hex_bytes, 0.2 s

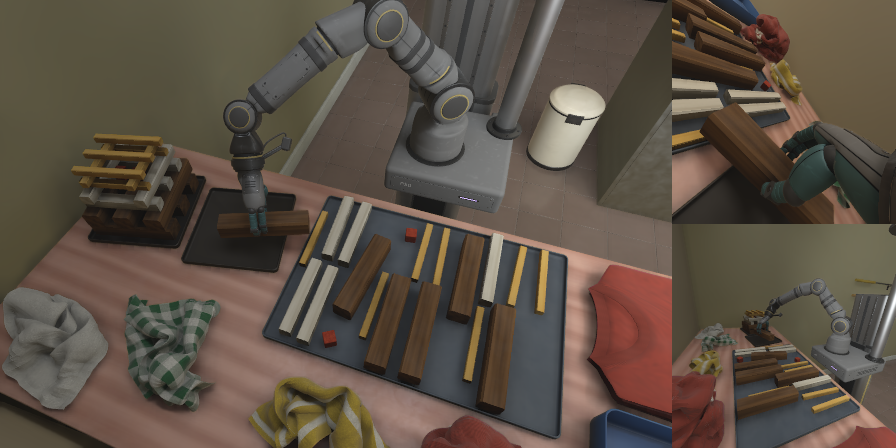R -177 701 543, 1 100 0, 3 0 -100, 37, tips 13 15 105, 18 64 105, 3 65 105. Base. Camera 790, -3 80 60, 100 3 0

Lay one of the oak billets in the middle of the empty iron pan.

6306F78A28127F990CBAC7FC8147F48047EF7FF800800800800800800
